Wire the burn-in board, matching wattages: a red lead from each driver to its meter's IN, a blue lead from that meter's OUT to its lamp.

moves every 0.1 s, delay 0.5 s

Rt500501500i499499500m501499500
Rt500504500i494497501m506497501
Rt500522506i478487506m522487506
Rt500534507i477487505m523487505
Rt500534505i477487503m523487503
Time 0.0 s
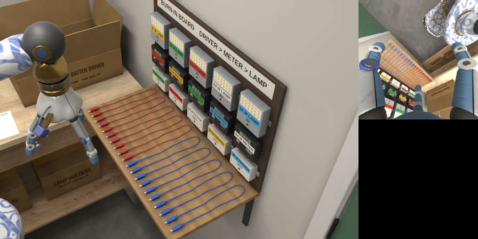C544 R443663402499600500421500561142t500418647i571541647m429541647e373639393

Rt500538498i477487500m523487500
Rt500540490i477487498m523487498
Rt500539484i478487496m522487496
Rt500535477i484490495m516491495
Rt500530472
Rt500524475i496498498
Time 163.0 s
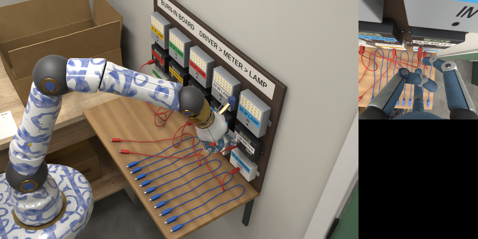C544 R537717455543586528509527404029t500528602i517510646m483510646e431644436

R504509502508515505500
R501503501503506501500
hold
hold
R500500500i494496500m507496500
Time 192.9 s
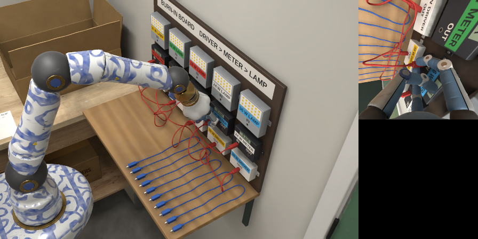C544 R528724485542587528581451531018t500528599i512496641m490500641e429644440

Ri506503499m494504499
R502501502t500500502i506504499m494504499
Ri506504499m494503499
Rt500500498i505508504m494506503
Ri499506504m500504504
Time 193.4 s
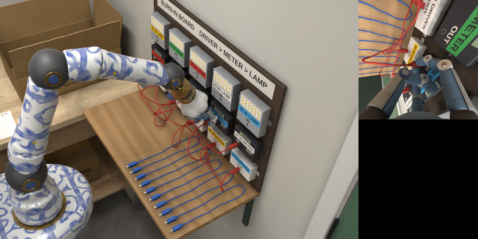C544 R527724485547586521578449535018t500528599i512496640m490500641e428643442

Ri495504503m503502503
Ri494503502m503501502
Ri491505501m500501502
Rt500500501i490507501
Ri492509501
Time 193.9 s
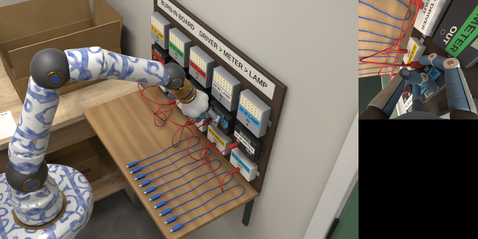C544 R528724486547586521578449535027t500528602i519501639m483504640e428643442

Rt500500502i497511503
R502499499500500501500t500500502i503513503
R500496497500496503500i509514504
R496491495500493507500i509511502
R492486494506505509500i509508501
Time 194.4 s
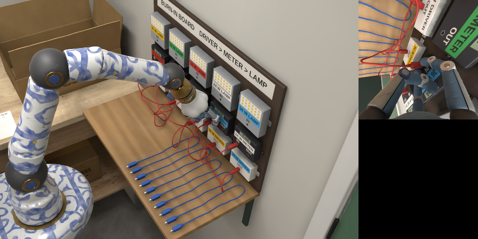C544 R527724486547586521578449535025t500528600i513506644m483509646e428643442

R490485495513524510500i509502500
R489487495520540511500i503495499m501500500
R488490495524549512500i497493499
R489493495525552513500i494495499
R491495497526553514500i494497500m500500501
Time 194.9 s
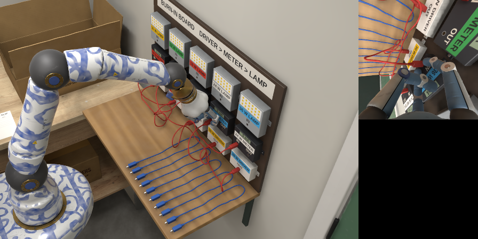C544 R526723485542588523578452540030t500528602i516514647m482509646e428643441

R495498498527553515500
R498499499527553515500
R500500500527553515500
R502501501528553515500
R504503501528552514500
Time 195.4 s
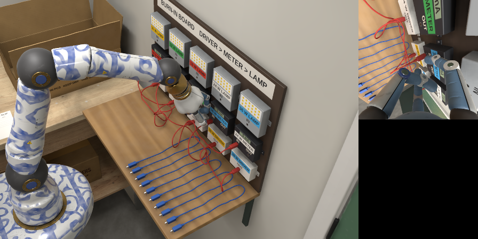C544 R521717482541588526588469465031t500528602i520511647m483509646e421641439

R506506502528552515500
R506509503527550515500
R507512503526546514500
R507514503521537511500
R506514502516528508500
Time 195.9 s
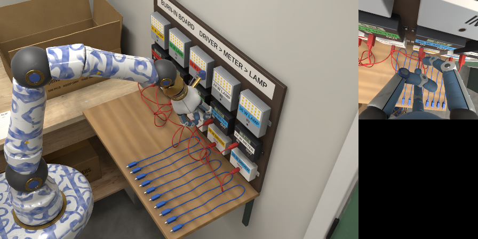C544 R520716482543586528521520404029t500528602i517510647m483509647e419640439

R504510502509516504500
R502504500504507501500
hold
R500499500500500500500
hold
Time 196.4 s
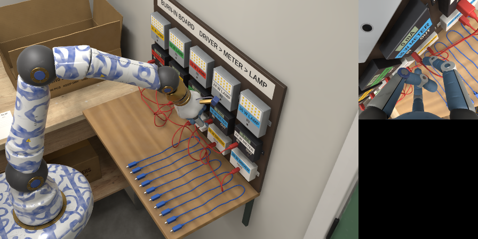C544 R523721483545584529444552436029t500528602i517509647m483509647e422641442

Ri495497500m505498500
Ri486492493m514493493
Ri486492493m514492493
Ri487492492m513492492
Ri486493491m514494491
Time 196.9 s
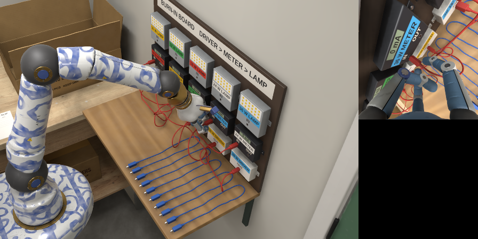C544 R524724484546584529430555455029t500528602i517509647m483509647e422642444

Ri486495491
R501500501i487496492m513496492
Rt500500498
Rt500500497m513497493
hold
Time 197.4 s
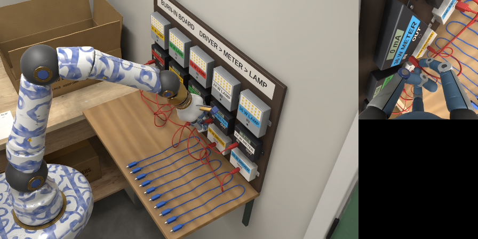C544 R524724484546584529430555455018t500528602i510505644m490505644e422642444

hold
R503500502
R504500504
R506500505500499500500
R508500506
R510500507500500500500
R510500507t500500502
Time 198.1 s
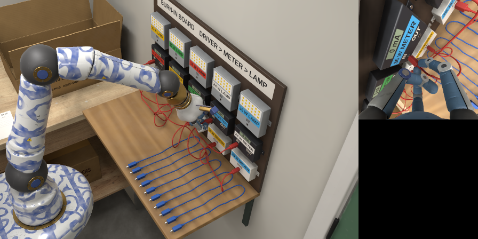C544 R524724483546584529429555455016t500528599i509503643m491503643e422642444

R507501504t500499500
R504500502i489493494
R503500502t500500499m510493494
hold
hold
